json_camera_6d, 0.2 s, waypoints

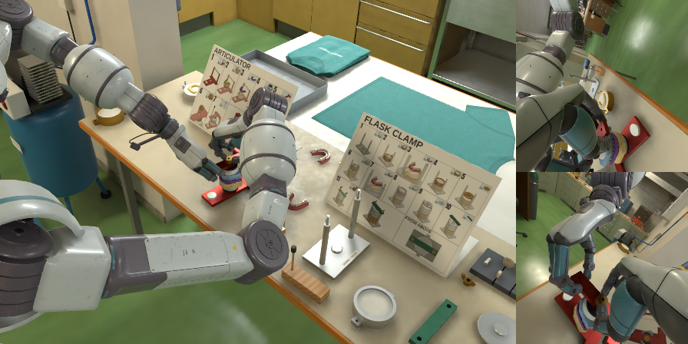R -87 -38 1485, -2 76 65, -86 -34 37, 9, tips 23 36 134, 27 75 136, 8 56 88. L -142 -4 1447, 45 39 81, -64 -50 59, 26, tips 21 -34 153, 30 -80 155, 6 -81 154. Base. Camera 1051, 0 -77 -64
{"right": {"position": [-0.087, -0.038, 1.485], "rotation": [-0.505, 0.554, -0.662, -0.863, -0.340, 0.374], "gripper": 0.009, "thumb": [0.023, 0.036, 0.134], "index": [0.027, 0.075, 0.136], "middle": [0.008, 0.056, 0.088]}, "left": {"position": [-0.142, -0.004, 1.447], "rotation": [-0.628, 0.778, -0.022, -0.636, -0.496, 0.592], "gripper": 0.026, "thumb": [0.021, -0.034, 0.153], "index": [0.030, -0.080, 0.155], "middle": [0.006, -0.081, 0.154]}, "base": [0.000, 0.000, 0.000]}

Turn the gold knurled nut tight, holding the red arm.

{"right": {"position": [-0.088, -0.037, 1.485], "rotation": [-0.505, 0.555, -0.661, -0.863, -0.340, 0.374], "gripper": 0.012, "thumb": [0.025, 0.034, 0.133], "index": [0.027, 0.080, 0.135], "middle": [0.008, 0.056, 0.088]}, "left": {"position": [-0.143, -0.004, 1.447], "rotation": [-0.627, 0.778, -0.022, -0.636, -0.496, 0.591], "gripper": 0.012, "thumb": [0.023, -0.051, 0.148], "index": [0.030, -0.069, 0.151], "middle": [0.006, -0.075, 0.152]}, "base": [0.000, 0.000, 0.000]}
